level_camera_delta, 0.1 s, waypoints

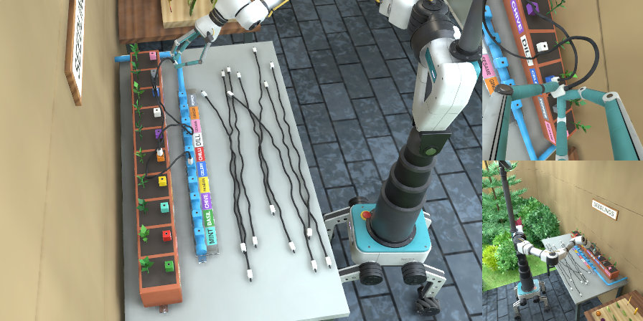R -221 1242 1402, -69 69 -20, -66 -48 58, 10, tips 0 -13 198, -6 7 194, -11 4 198. Base. Camera 2294, 0 78 62, 100 0 0

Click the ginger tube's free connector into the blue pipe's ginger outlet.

R511566500484511515535t500533485i478476483m540479477 B500500500
